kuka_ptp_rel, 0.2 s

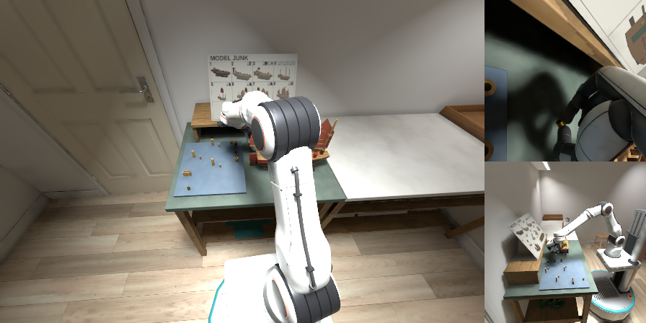R joints -10 29 93 -69 72 53, 664 -44 26, -27 -26 -93, 71 -70 -1, 0, tips 25 53 154, 26 80 157, 9 62 96, -14 59 86, -31 58 77. Torso joints 382. Base. Head -8 47. Camera 21 145 648, 67 -10 -73, -14 -99 0

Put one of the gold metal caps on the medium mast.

PTP_REL {A1 -1.29, A2 -0.78, A3 -0.11, A4 0.05, A5 1.73, A6 -0.51}
GRIP(0.3)
